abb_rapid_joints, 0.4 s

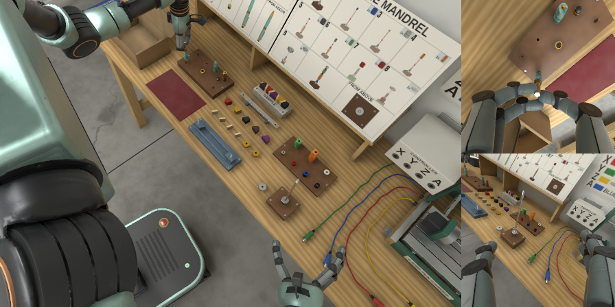R joints -41 58 102 -14 25 119, 408 -351 194, 75 55 -36, 66 -65 39, 126, tips 0 -75 146, 12 74 147, -12 74 147. L joints 18 25 73 21 -93 44, 503 429 108, 0 4 -100, -62 -78 -3, 0, tips 0 8 131, 12 -10 132, -12 1 128. Torso joints 931. Base. Camera 170 -336 927, 27 35 -90, 84 -54 4
T_ROB_R: MoveAbsJ [-41.1,57.9,101.9,-14.4,24.6,119.0], vmax, fine, tool0;
T_ROB_R: g_MoveTo 126.1;
T_ROB_R: Set_thumb [0.0,-74.9,145.6];
T_ROB_R: Set_index [11.5,73.6,146.7];
T_ROB_R: Set_middle [-11.5,73.6,146.7];
T_ROB_L: MoveAbsJ [18.3,24.5,73.3,21.0,-92.8,44.4], vmax, fine, tool0;
T_ROB_L: g_MoveTo 0.0;
T_ROB_L: Set_thumb [0.0,8.5,131.0];
T_ROB_L: Set_index [11.5,-10.3,131.7];
T_ROB_L: Set_middle [-11.5,0.8,128.1];
Set_torso [931.5];
Set_base [0.0,0.0,0.0];

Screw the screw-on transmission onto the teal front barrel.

T_ROB_R: MoveAbsJ [-41.1,57.9,102.0,-14.5,24.6,119.1], vmax, fine, tool0;
T_ROB_L: MoveAbsJ [19.1,24.5,71.8,20.9,-92.1,-2.8], vmax, fine, tool0;
T_ROB_L: Set_thumb [0.0,-4.5,123.0];
T_ROB_L: Set_index [11.5,9.6,117.6];
T_ROB_L: Set_middle [-11.5,6.1,123.4];
Set_base [-0.2,0.2,0.0];
